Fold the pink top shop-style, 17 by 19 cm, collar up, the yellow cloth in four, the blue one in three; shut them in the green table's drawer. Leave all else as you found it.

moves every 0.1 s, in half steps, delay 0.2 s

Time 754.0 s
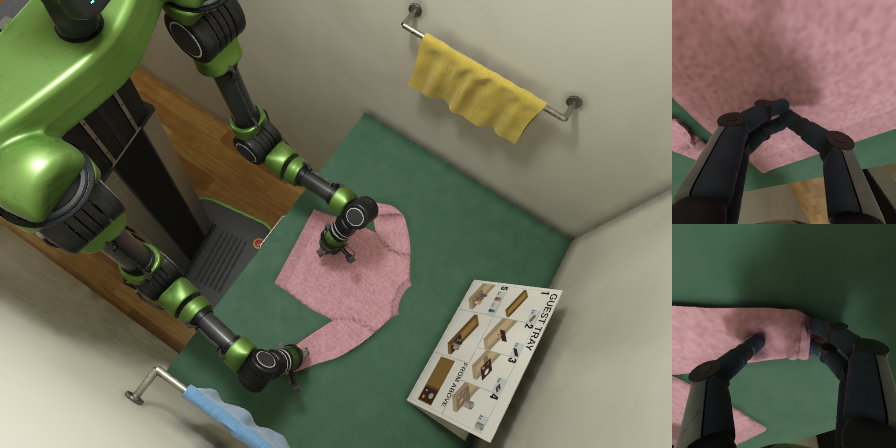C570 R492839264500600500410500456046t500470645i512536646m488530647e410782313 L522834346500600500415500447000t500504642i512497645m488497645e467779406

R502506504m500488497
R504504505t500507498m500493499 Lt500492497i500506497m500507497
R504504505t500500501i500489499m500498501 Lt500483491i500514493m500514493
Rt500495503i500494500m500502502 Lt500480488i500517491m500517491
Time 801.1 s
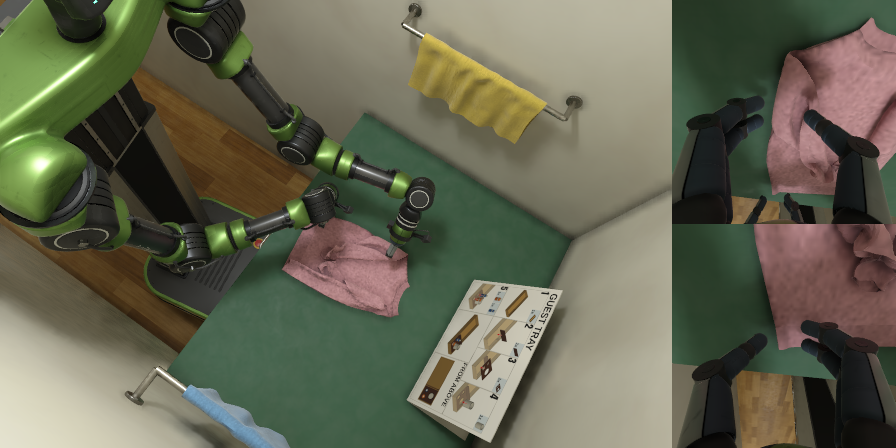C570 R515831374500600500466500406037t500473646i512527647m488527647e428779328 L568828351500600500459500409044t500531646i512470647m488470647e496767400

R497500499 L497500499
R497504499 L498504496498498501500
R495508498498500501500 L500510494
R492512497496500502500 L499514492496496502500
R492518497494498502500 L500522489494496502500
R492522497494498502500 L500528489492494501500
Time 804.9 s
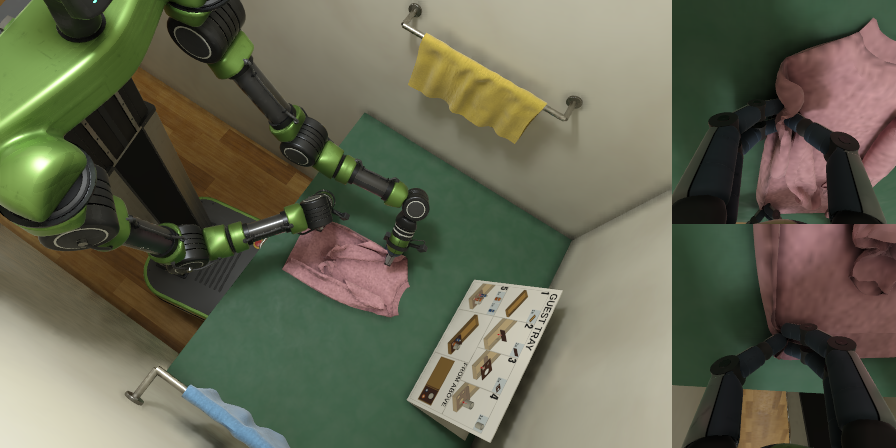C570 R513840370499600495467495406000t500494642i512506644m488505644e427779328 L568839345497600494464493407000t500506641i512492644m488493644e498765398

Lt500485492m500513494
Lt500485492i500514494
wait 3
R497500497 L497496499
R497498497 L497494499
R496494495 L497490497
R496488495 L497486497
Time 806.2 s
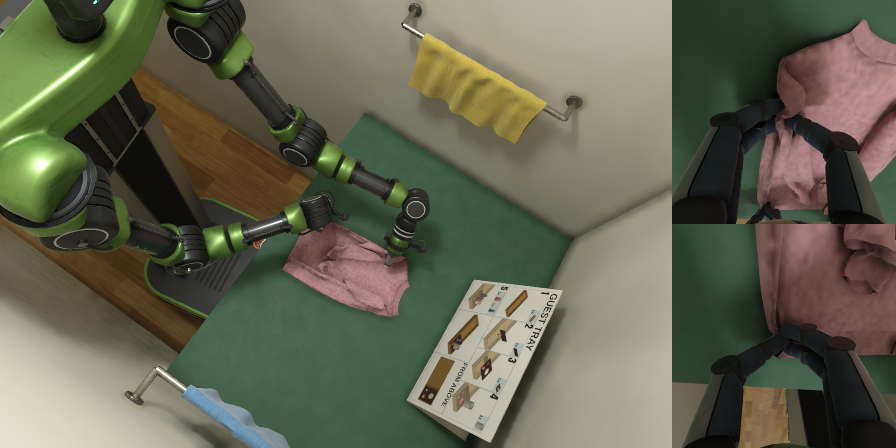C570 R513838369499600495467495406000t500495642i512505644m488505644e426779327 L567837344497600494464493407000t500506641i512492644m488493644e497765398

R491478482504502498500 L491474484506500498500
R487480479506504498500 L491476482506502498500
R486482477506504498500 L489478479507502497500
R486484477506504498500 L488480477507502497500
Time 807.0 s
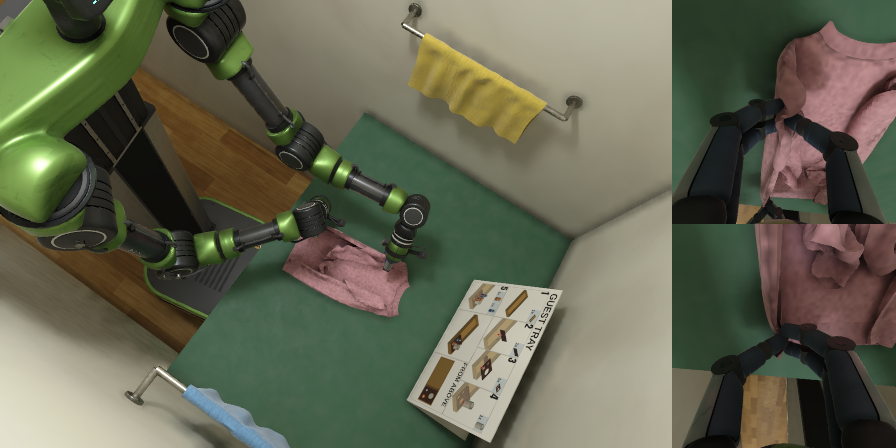C570 R510832364500600499464500407000t500495642i512505644m488505644e421781324 L565830338499600499463499407000t500506641i512492644m488493644e495766395

R486506477500504500500 L489504474500504500500
R488510477500504500500 L488506475
R488512477500504500500 L488508477
R486514477500504500500 L489510479499502498500
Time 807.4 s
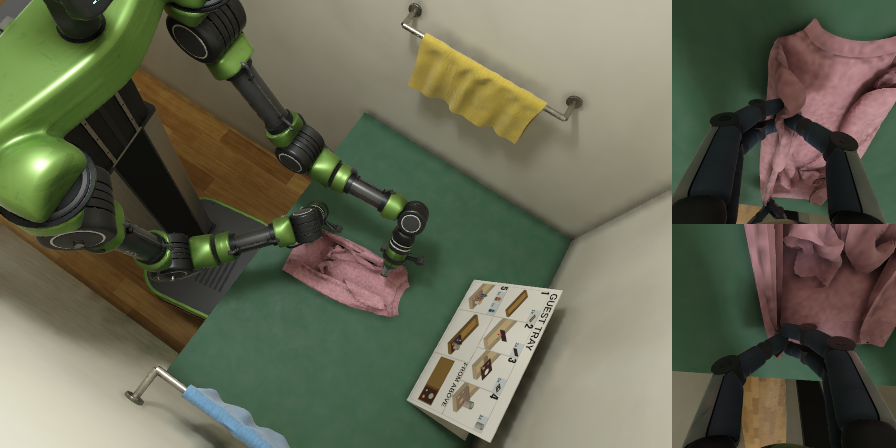C570 R508833360500600500462500407000t500495642i512505644m488505644e418781323 L563831334500600500461500408000t500506641i512492644m488493644e495765393

R488514481 L490512480
R491512484500502500500 L491512484500502500500
R494510490500502500500 L493508488500502500500
R495508493 L495506493
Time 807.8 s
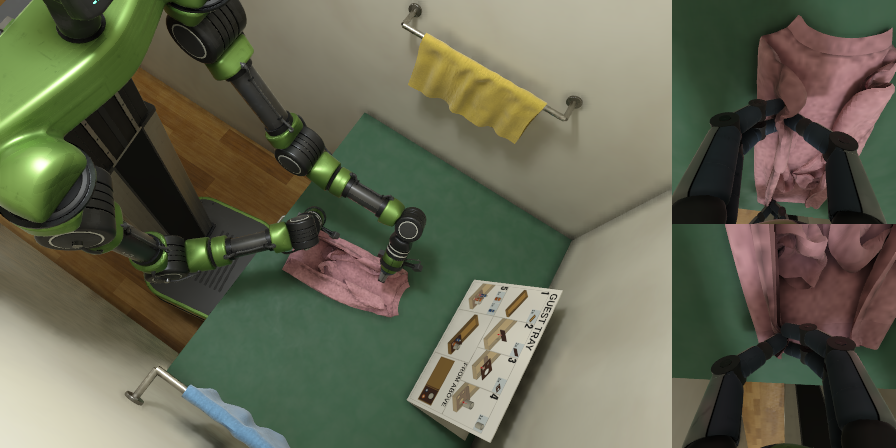C570 R506835357500600500460500408000t500495642i512505644m488505644e415782322 L562832331500600500460500408000t500506641i512492644m488493644e495764391

hold
L497500499
hold
hold
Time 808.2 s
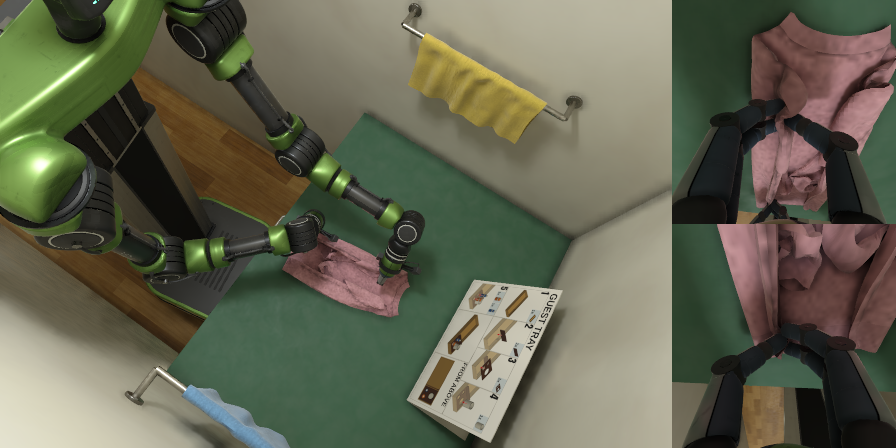C570 R506836355500600500460500409000t500495642i512505644m488505644e414782321 L561834329500600500460500409000t500506641i512492644m488493644e496764390

R497498499
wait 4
L497500499
R497500499 L497500497
R497502497 L495502493
R496502495 L494502491
R496502495 L494502491
R496500495 L495502493m500513494
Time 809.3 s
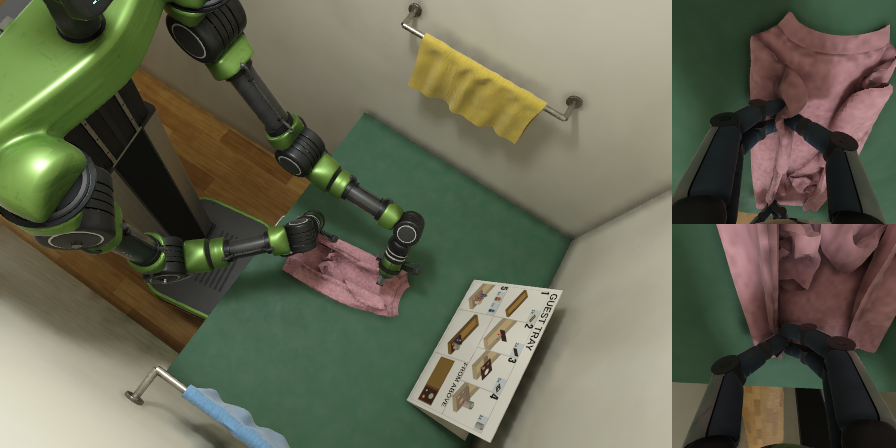C570 R506837355500600500460500409000t500495642i512505644m488505644e414782321 L561834329500600500460500409000t500506641i512492644m488493644e496764390

R496500495t500511495i500492497m500492497 L495500493t500490496i500509497m500509497
R495500493t500498501i500503501m500502501 L494500491t500503501i500498500m500498501
R494500491t500489503i500510502m500510502 L494498491t500511503i500491502m500491502
R494498491t500489503i500510502m500510502 L494498491t500512504i500491502m500491502
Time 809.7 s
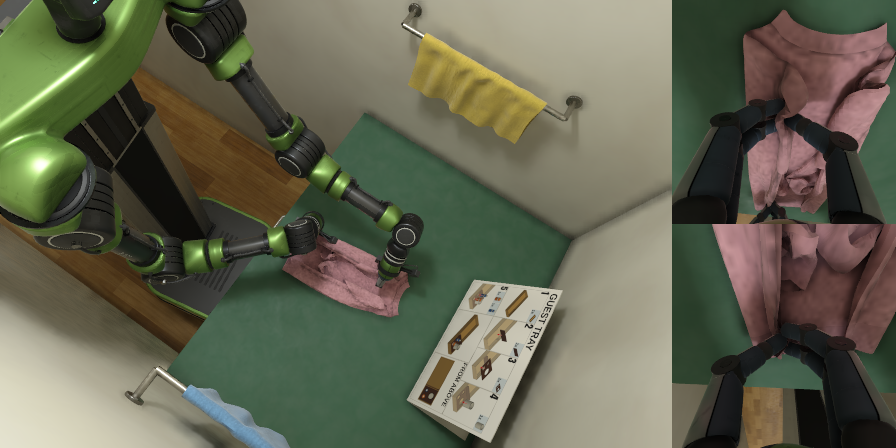C570 R505837354500600500459500409000t500495642i512506644m488506644e413782321 L561835328500600500460500409000t500506642i512492644m488492644e496763389

R494498491t500485503i500512502m500513502 L494498491t500514503i500488502m500488502
R494498491t500493501i500506501m500506501 L494498491t500507502i500494501m500494501
R494500491t500493500i500507500m500507500 L495498493t500506500i500493500m500493500
R494500491t500497500i500504500m500504500 L495498493i500497500m500496500
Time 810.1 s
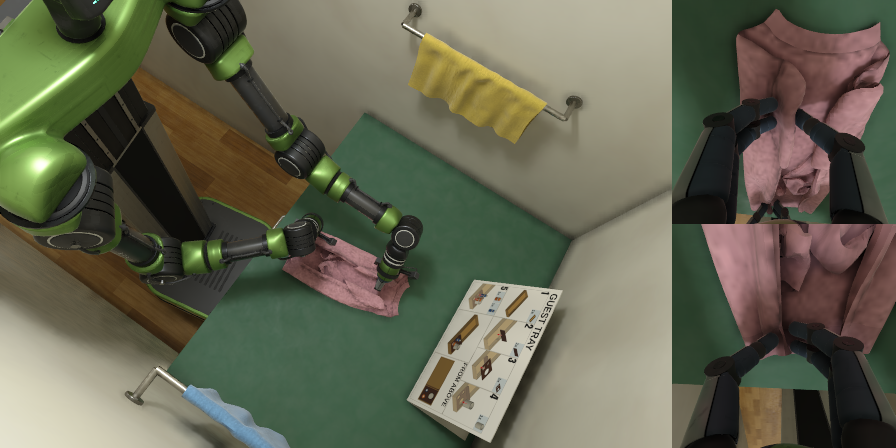C570 R505837353500600500460500409015t500484645i512515646m488515646e412782321 L560835326500600500460500409017t500518645i512483646m488484646e496763388

R495500493t500495500i500506500m500506500 L493498494t500505500i500494500m500494500
R495498493 L493498494t500504500i500496500
R494498491t500497500 L493496494
R494496490t500498500i500502500m500502500 L496492495
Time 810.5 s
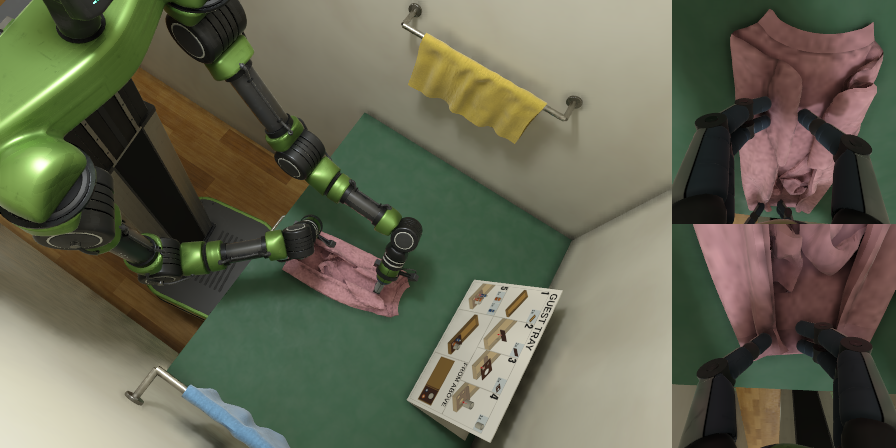C570 R504837351500600500459500409028t500477645i512522646m488522647e412782321 L559835325500600500460500409030t500524646i512477647m488477647e496763388

R492496486 L495486493
R491492482 L495480493
R489486479500506500500 L494472491
R488478477500510500500t500499500i500501500 L493464494
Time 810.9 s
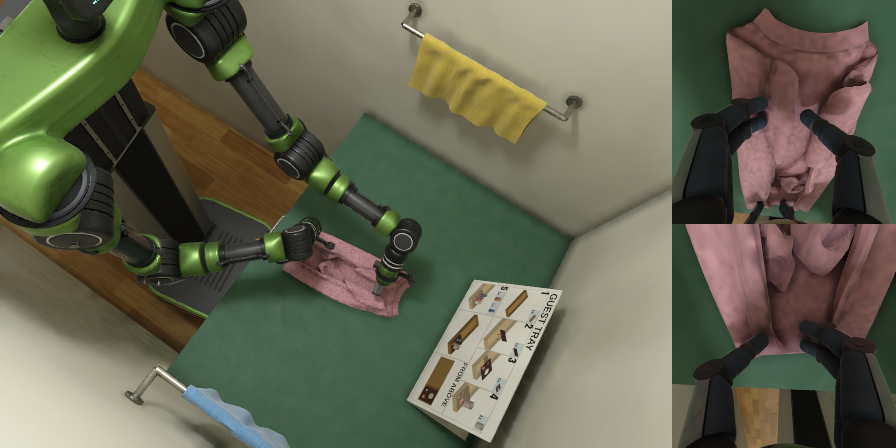C570 R503837349500600500460500409034t500474645i512525647m488525647e411782320 L559834324500600500460500409036t500527646i512474647m488474647e495763387

R486470477500516500500 L490454502500498500500
R487466479500518500500 L487446510500496500500
R491464482500520500500 L479444517
R491468484500522500500m500501500 L475450523500494500500t500501500i500499500m500499500
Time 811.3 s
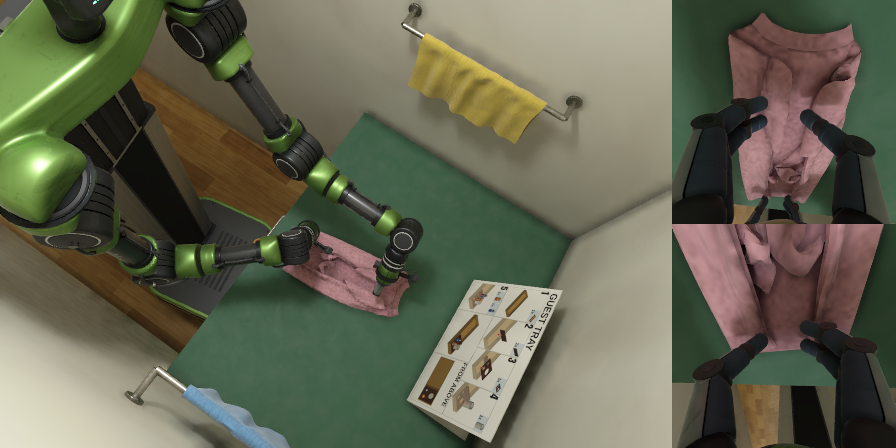C570 R502834346500600500455500411036t500473645i512526647m488525647e408783320 L558829323500600500460500408036t500527646i512474647m488474647e494764388

R491478482500526500500 L470464527500490500500
R489486483500528500500 L468480533500486500500
R489492483500530500500 L467490535500482500500
R489494483499532498500t500499500i500501500 L465494540500480500500
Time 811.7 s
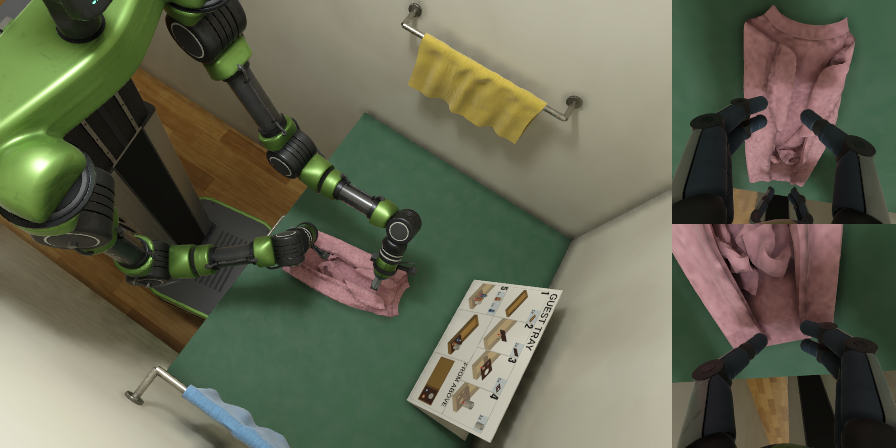C570 R500829343500600500444500417036t500473645i512526647m488526647e405783319 L555821326500600500463500407037t500527646i512474647m488474647e489768391

R486496482499534498500 L462496544500480500500
R486496482499534498500 L459496547500478500500
R485496484498534501500 L458498550500478500500
R485498484498532501500m500501500 L456498550501478502500
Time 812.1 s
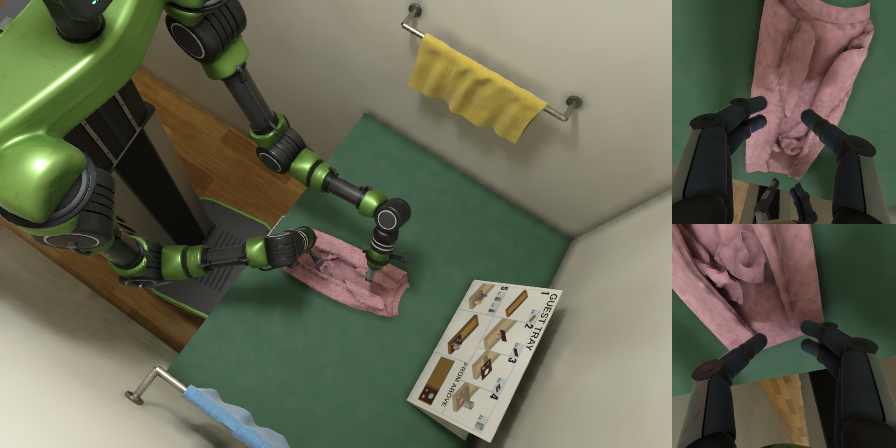C570 R498828340500600500430500428037t500472645i512526647m488526647e401783319 L549819332500600500473500404037t500528646i512473647m488473647e482773397

R486498486500532500500 L453498549501480502500
R483498485500532500500 L452498547500480500500
R483498485500532500500 L449498545500480500500
R484498487499532498500t500499500i500501500m500501500 L448498543500480500500
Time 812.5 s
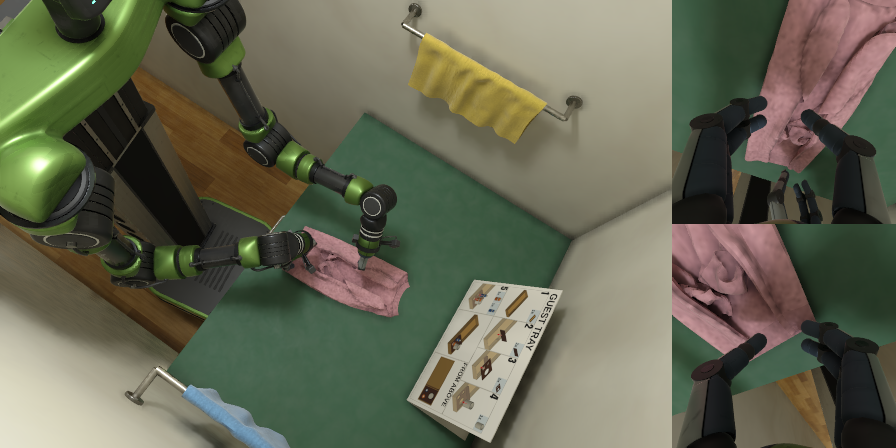C570 R497827337500600500419500441038t500472646i512527647m488527647e397783318 L543819339500600500484500401037t500528646i512473647m488473647e473778404

R485500489499528498500 L448498536500480500500
R487500490500522500500 L448498532500478500500t500501500i500499500
R491498493500516500500 L449500527500478500500
R494498496500510500500 L450502525502476499500
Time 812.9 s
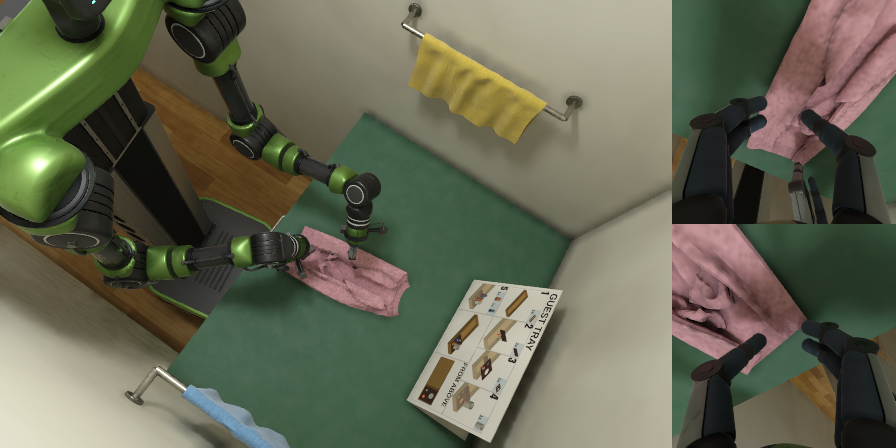C570 R494827335500600500409500459039t500471646i512527647m488527647e392782318 L534819347500600499497499400037t500528646i512473647m488473647e463781410

R495500498500506500500 L449506523500476500500
L447508524500476500500
L447510524500476500500
L446512522500476500500m500499500
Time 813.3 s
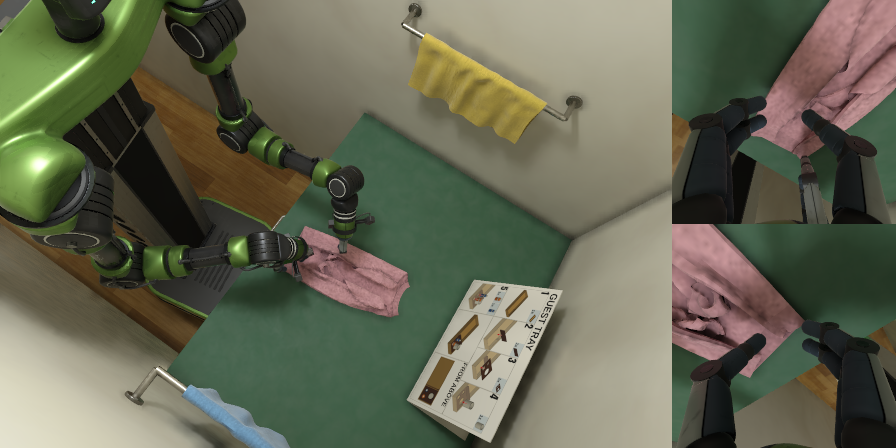C570 R493827334500600500406500465040t500471646i512528647m488528647e391782318 L527819351500600500508500400039t500529646i512473647m488473647e454782416

L448514521500476500500
L448516521500476500500
L451516522500476500500
L453518521500478500500
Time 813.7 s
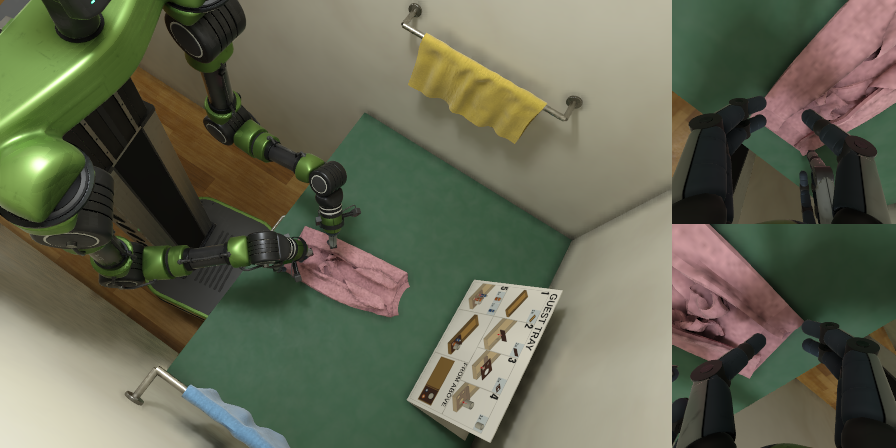C570 R493827333500600500406500466040t500471646i512528647m488528647e391782318 L517821355500600500524500403039t500529646i512473647m488473647e444783422

L456516520500480500500
L461514516500484500500
R498498501 L469510513500486500500
L474508511500490500500
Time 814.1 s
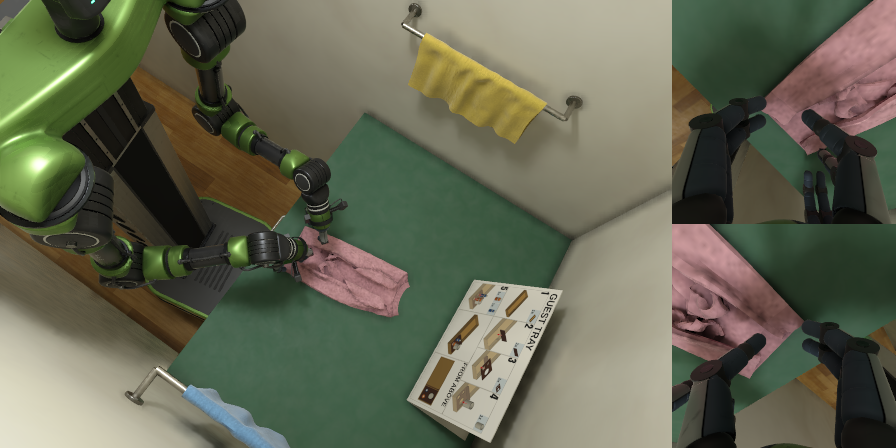C570 R493827333500600500406500466040t500471646i512528647m488528647e391782318 L511824358500600500535500406039t500529646i512473647m488473647e436782428

L481506508500492500500
L487504505
hold
hold
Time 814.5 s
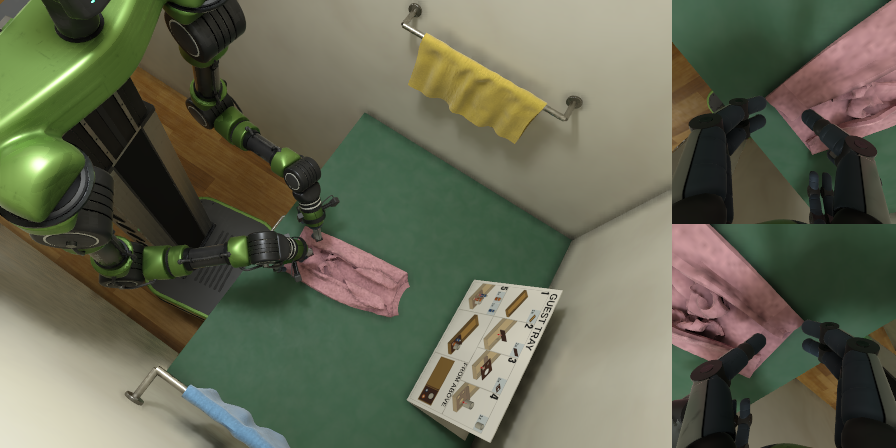C570 R493827333500600500406500466040t500471646i512528647m488528647e391782318 L506826361500600500542500409039t500529646i512473647m488473647e433781432

hold
hold
R498502501 L498502501
R497504499 L499504503500498500500
R494508496499502498500 L498508505
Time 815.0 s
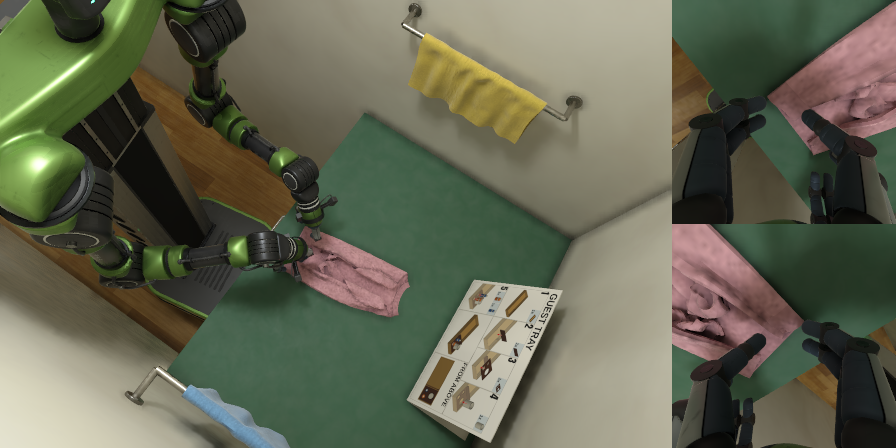C570 R493827333500600500406500466040t500471646i512528647m488528647e391782318 L505826361500600500544500410039t500529646i512473647m488473647e432780433

R491512495499504498500 L498514505497498499500
R489520494501506497500 L499520507497498499500
R489526494500506496500 L499526507497496497500
R491530493502506495500 L499530507497496497500
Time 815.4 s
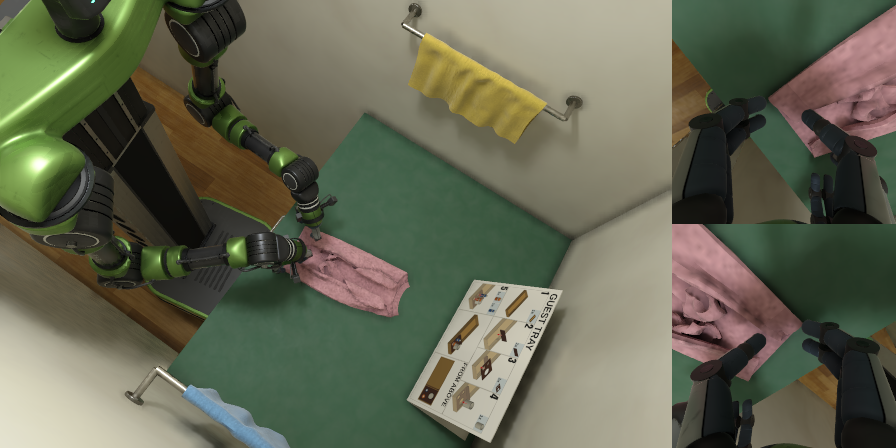C570 R492829333501600500406501467040t500471646i512528647m488528647e390782317 L505828362500600499544499410039t500529646i512473647m488473647e431780434

R491532493502506495500 L499534507497496497500
R493534494500506496500 L498534505
R495534498501506497500 L498534505497498499500
R497530499 L499528503
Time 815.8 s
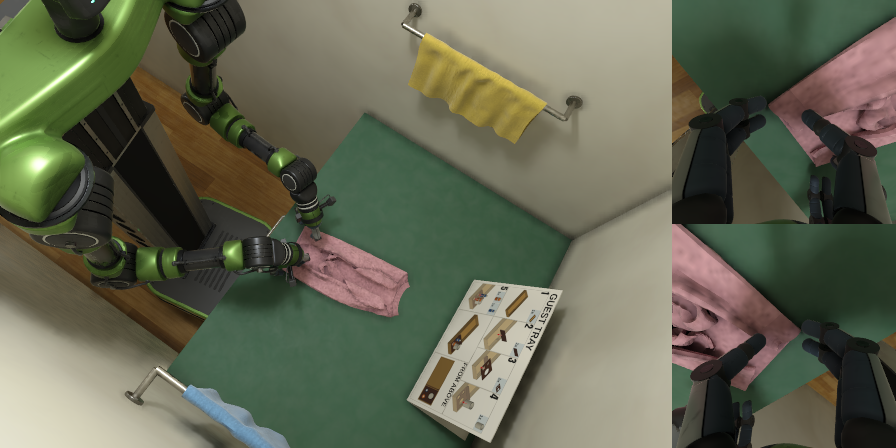C570 R491834332503600501405503470040t500471646i512528647m488528647e387781317 L505833363501600497546497411039t500529646i512473647m488473647e430780435

R497524499 L500524500
R498516501 L499516498
R498512501 L499510498
L498506501
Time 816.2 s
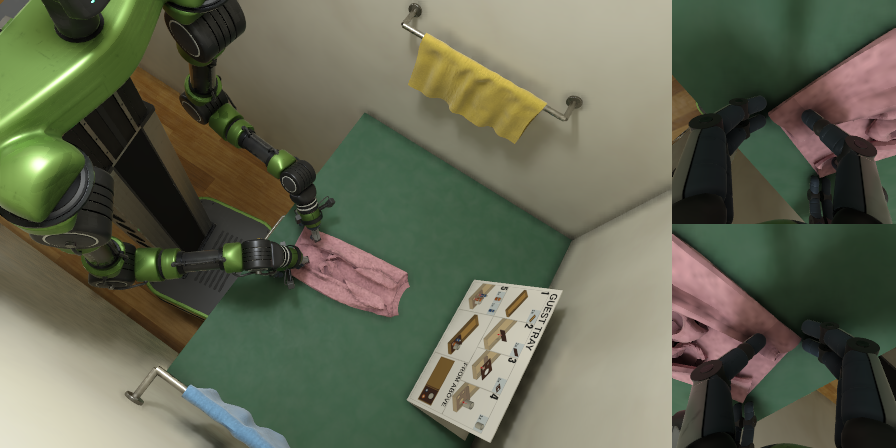C570 R490839331504600501404504472040t500471645i512528647m488528647e385781317 L505838363502600497547496412039t500529646i512473647m488473647e429780435

Rt500501500i500499500m500499500 Lt500499500i500501500m500501500
Rt500504499i500497499m500497499 L500502500
R501508502t500509498i500493499m500493499 L501502497
R503508501t500516495i500487497m500487497 Lt500495499i500504499m500504499
R503506501t500523492i500482495m500481495 L500502496t500497500i500504500m500504500
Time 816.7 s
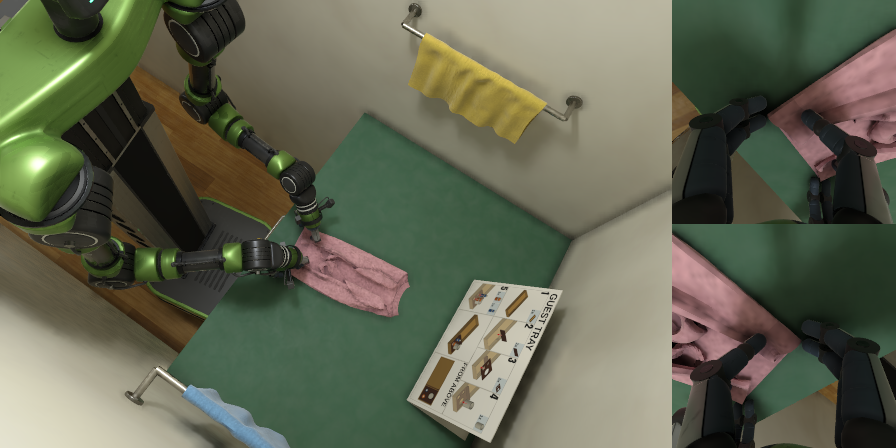C570 R490839331504600501404505472039t500472645i512527646m488528646e385781317 L505839363502600496547496412038t500528646i512473647m488473647e429780435

R503506501t500521492i500483495m500481495 Lt500495499i500504499m500504499
R503502501t500515495 L501502497t500486496i500510497m500510497
Rt500504501i500495500m500495500 L501502497t500477491i500517494m500517494
R503498501t500500502i500499501m500499501 Lt500477490i500518494m500518494
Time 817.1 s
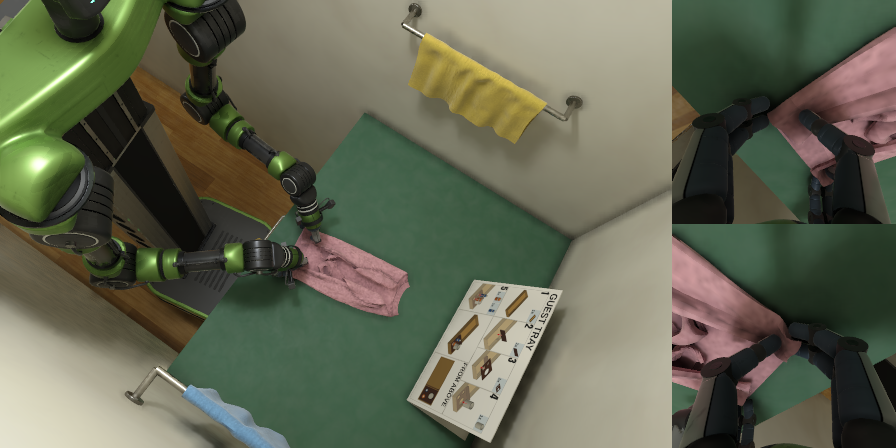C570 R491840332504600501404504472002t500492639i512511642m488511642e386781317 L505839362502600496547496412031t500525645i512477646m488477646e429780435

R503498503t500496503i500501501m500501501 L500500496t500484493i500514496m500514496
R505500502t500491505i500505503m500504503 Lt500493499i500508499m500508499
Rt500488506i500507503m500507503 L500498496t500497501i500504500m500505500
R503502501t500491505m500505503 Lt500497501m500504500
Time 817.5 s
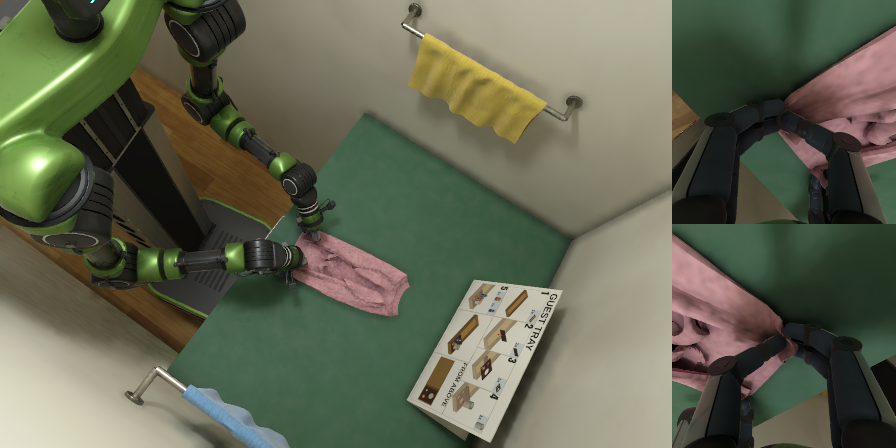C570 R492840332504600501404504472000t500494640i512509643m488510643e387781317 L505839362502600496547496412000t500505638i512492641m488491642e430780434

R503504501t500491505i500503502m500504502 L501500497t500498501i500503500
R505504502t500494503i500500501m500501501 L503500497t500499501
Rt500500501i500497499m500497499 L502500495
R505506502t500507497i500491497m500491497 L502500495t500498500i500505499m500505499
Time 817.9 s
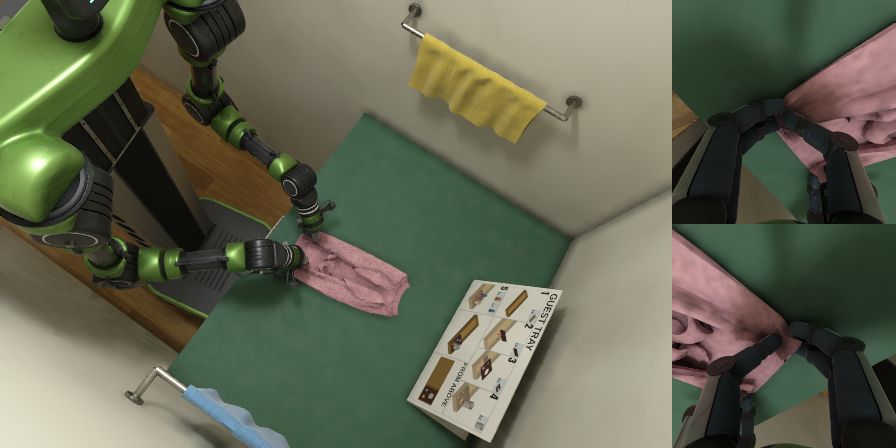C570 R492839332504600501404504472008t500489643i512515646m488514646e387781317 L505839361502600496547496412000t500505640i512492644m488491644e430780434

R505506502t500514493i500485494m500485494 Lt500496499i500506498m500506498
Rt500516492i500485494m500485494 L503500497t500493497i500508497m500509497
R501502502t500515492i500487494m500486494 Lt500489494i500512495m500512495
R501502502 L500500496t500489495i500511495
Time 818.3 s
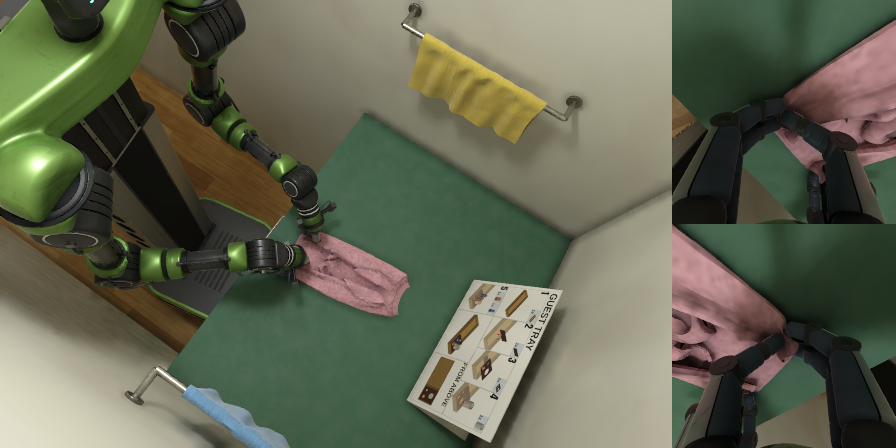C570 R493839332504600501404504472000t500494641i512509644m488508644e388782317 L506839360502600496547496412000t500505641i512492645m488491645e431780434

Ri500488495 Lt500490495
R500502500t500513493 L501500497t500490496i500510496m500510496
Rt500513494m500488495 Lt500491496
Rt500514493m500487494 Lt500488494i500512495m500512495
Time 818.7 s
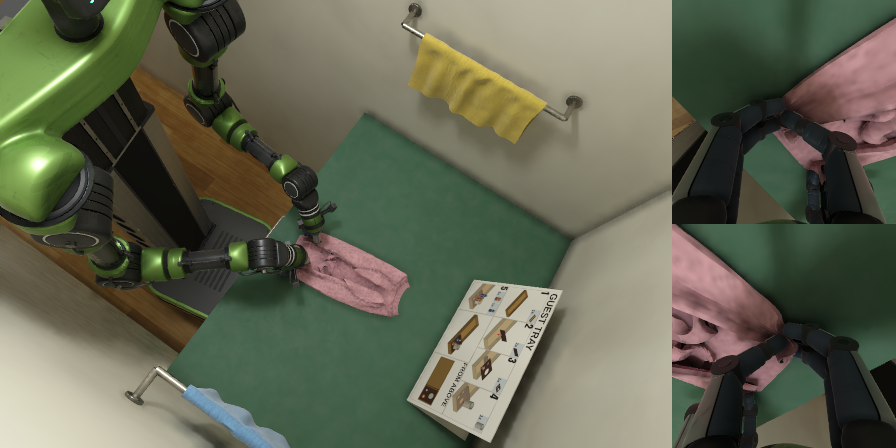C570 R494840332504600501404504472000t500495641i512508644m488507644e389782317 L506839360502600496547496412000t500505641i512493645m488492645e432780433

Ri500487495m500486494 Lt500485492i500515493m500515493
Rt500515492i500487494 Lm500516493
hold
Ri500486494
Li500515493
hold
Rm500485493
hold
Lt500484491
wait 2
R500500500 L500498500
R500498500 L500496500
R502492499 L502490499
R504486498498500501500 L504486498503500501500
R507480497499500503500 L506478498
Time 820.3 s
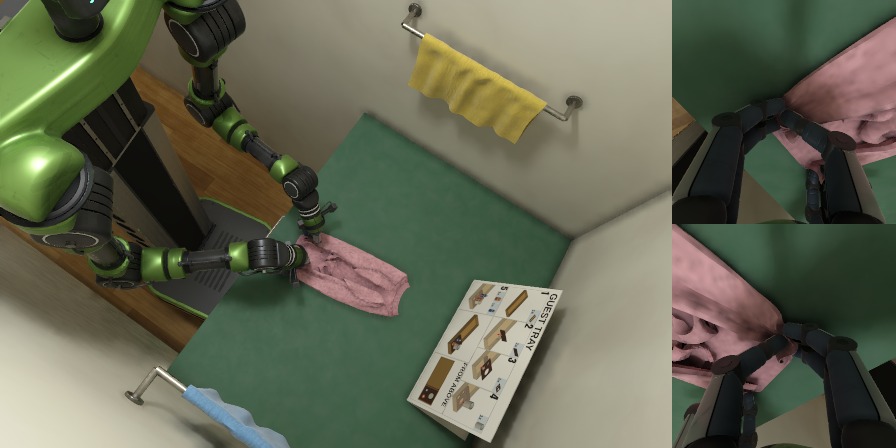C570 R494839332504600501404504472000t500495641i512507644m488507645e389782317 L506839360502600496547496412000t500505642i512493645m488492645e432780433

R509474496498500505500 L506472498503500501500
R513468495 L507468495505500502500
R515464494498500505500 L510464494505500502500
R519460492 L516460491
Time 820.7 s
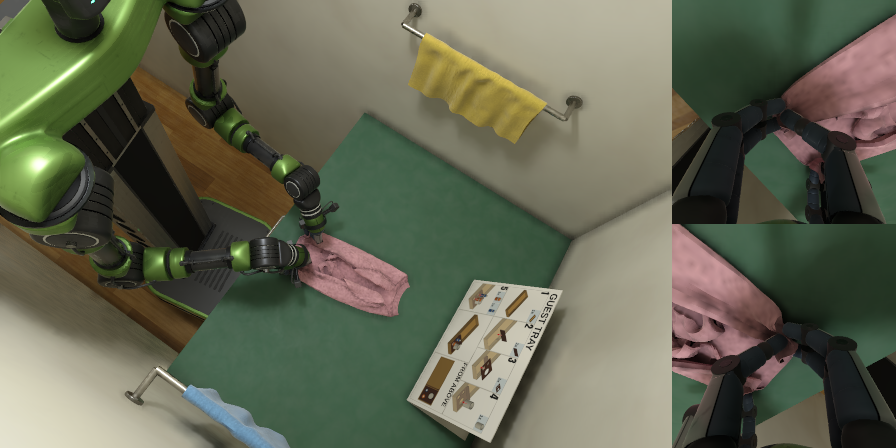C570 R495837332503600501404503472000t500495641i512507644m488507645e391782318 L507837359501600497547497412000t500505642i512493645m488492645e433781432

R524456490 L522456491
R527454487 L528454489501498502500
R533452485500502500500 L533452485
R536452483 L536454483
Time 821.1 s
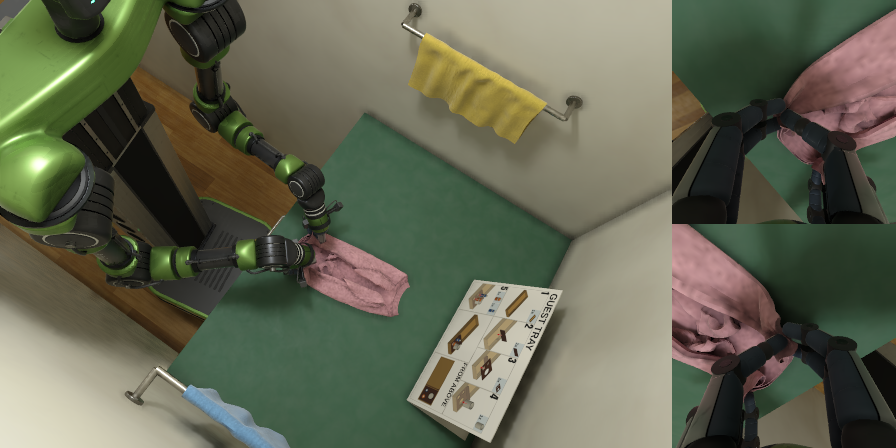C570 R498831331500600500404500472000t500495641i512507644m488507645e395782318 L510830358500600500547500412000t500505642i512493645m488492645e436782430

R538454482 L540454482
R540458482 L542456481
R542458481500502500500 L543458483
R542460481 L543460483500498500500
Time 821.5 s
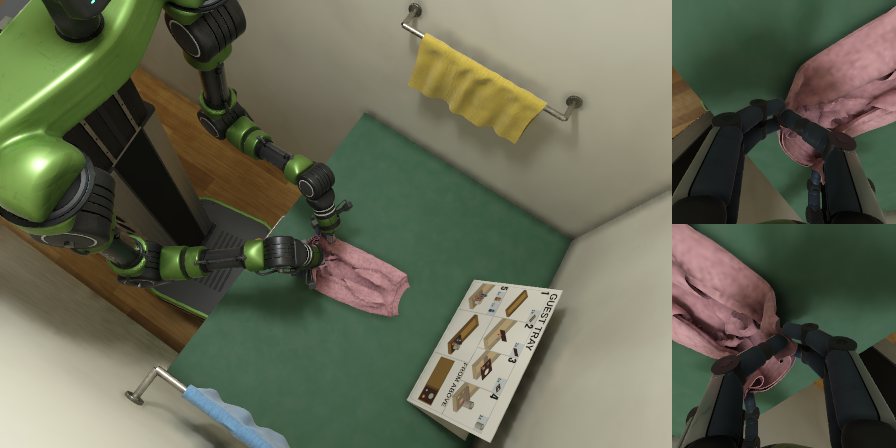C570 R503824328500600500404500473000t500495641i512507644m488507645e402783319 L515823356499600500548500412000t500505642i512493645m488492645e442782424

R544460480 L544462482
R544462480 L544462480
R544462480500502500500 L546462479
R546462479 L546462479
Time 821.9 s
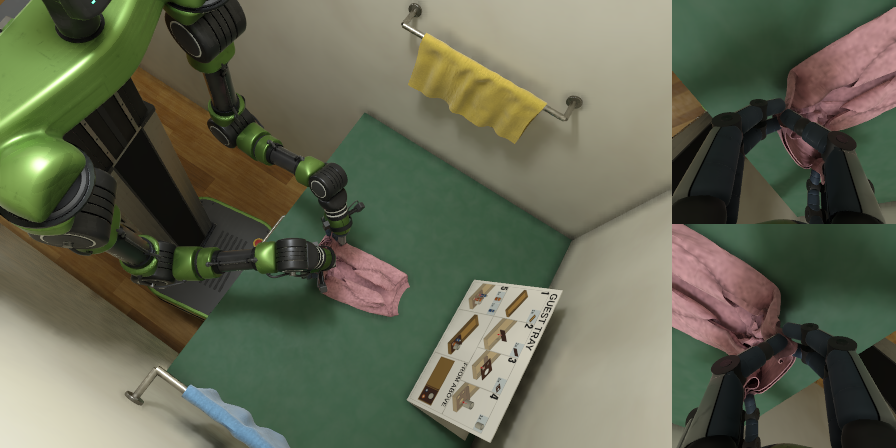C570 R511816324500600500403500474000t500495641i512507644m488507645e411782319 L523816352499600500548500412000t500505642i512493645m488492645e449783418

R547462479 L547462479499498498500
R547462479 L547464479
R549464478 L549466478
R549470478500502500500 L549472478
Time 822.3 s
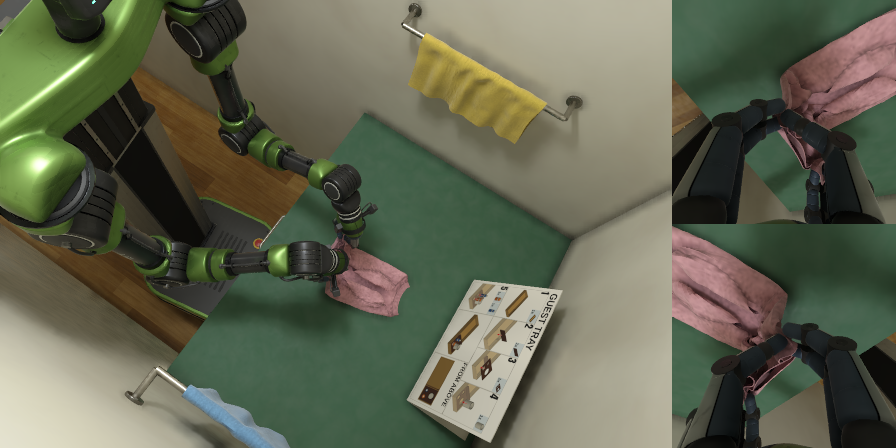C570 R518811321500600500403500475000t500495641i512507644m488507645e420781319 L530810349499600500548500412000t500505642i512493645m488492645e457782413

R549478478 L549478478
R549488478 L547486479
R549496478499502498500 L547494479500498500500
R549504478 L550506480
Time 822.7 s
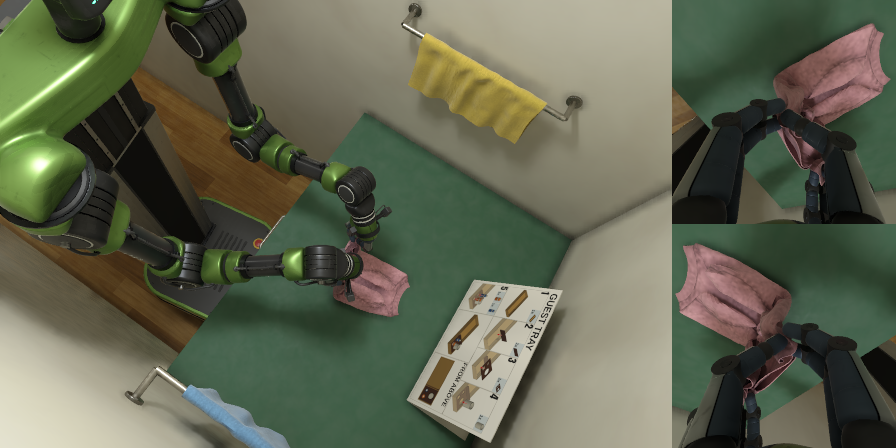C570 R526806318500600500403500475000t500495641i512507644m488507645e429779317 L539805345500600500549500413000t500505642i512493645m488492645e465780407

R549512478 L550514480
R549520478 L549522478
R549526478499502498500 L549526478
R547532477 L547530479499498498500
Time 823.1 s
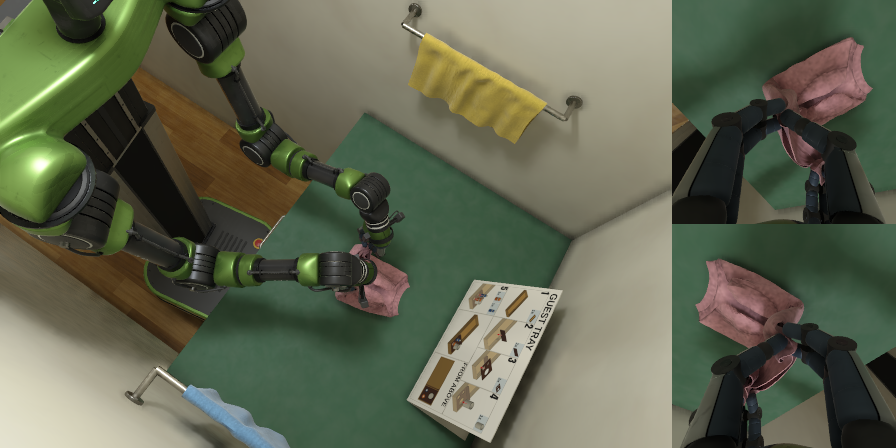C570 R536806313500600500403500476000t500495641i512507644m488507645e437776316 L548806341499600500550500413000t500505642i512493645m488492645e472778403

R547532479 L546532479
R544534480500502500500 L546534479
R542534481 L544534480
R540534482 L543536483
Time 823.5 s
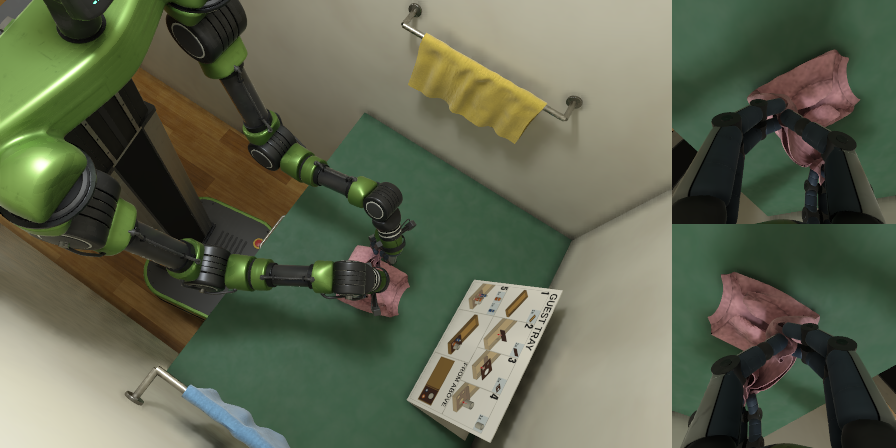C570 R544811309500600500403500477000t500495641i512507644m488507645e443774315 L556811337500600500550500414000t500505642i512493645m488492645e478775399

R540536482499502498500 L541536483500498500500
R538536482 L537538485
R534538484 L534538484
R531538485 L529538486
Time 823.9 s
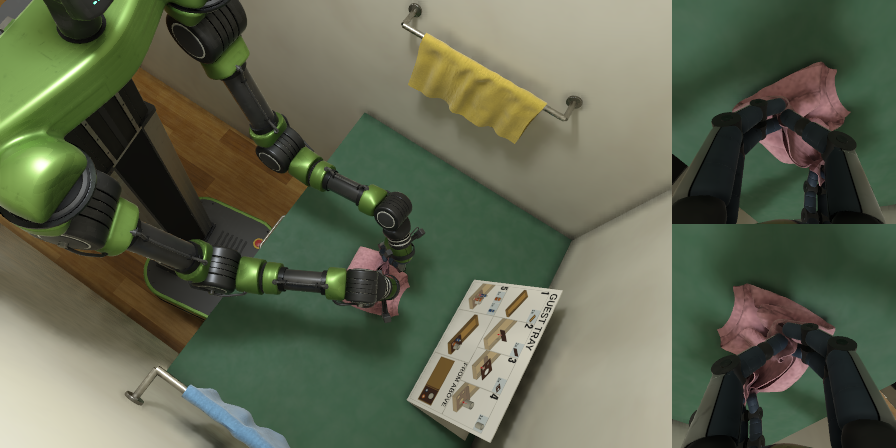C570 R552817306500600500402500478000t500495641i512507644m488507645e449770313 L564817334500600500551500414000t500505642i512493645m488492645e483772396

R527536487500502500500 L527534487
R521532489 L522530491499498498500
R518526491 L519526492
R514522492 L515524494
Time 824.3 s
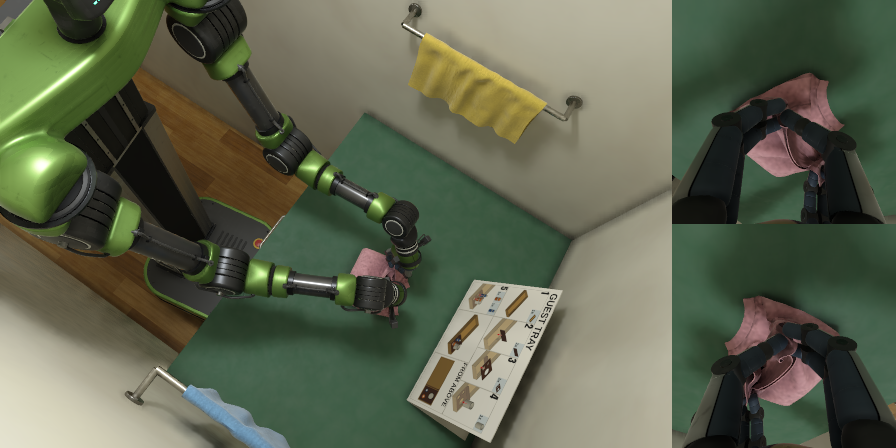C570 R558824304500600500402500479000t500495641i512507644m488507645e454767312 L570823331499600500551500414000t500505642i512493645m488492645e488769394

R511518495 L510518494
R507512497 L507512495
R504508498 L504508498
hold
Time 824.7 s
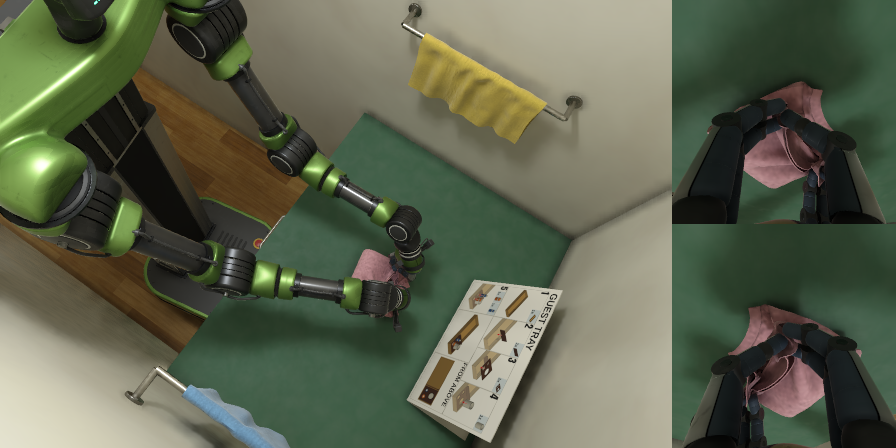C570 R561828302500600500402500479000t500495641i512507644m488507645e458764311 L573828330500600500552500415000t500505642i512493645m488492645e491767392

hold
hold
hold
hold
R497500499 L498500501
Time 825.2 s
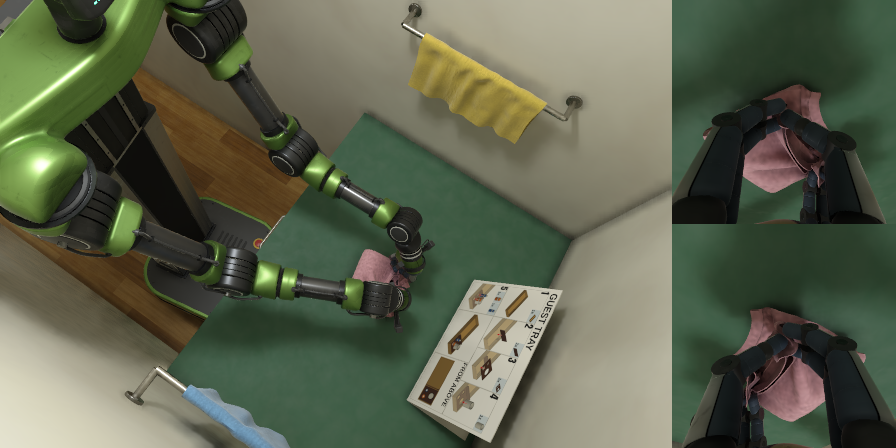C570 R561829302500600500402500479000t500495641i512507644m488507645e459764311 L573829330500600500552500415000t500505642i512493645m488492645e491767392

R497502499 L498504501
R499506498 L501508502
R498510496 L501512502
R498512496 L502514504
R498512496 L502514504
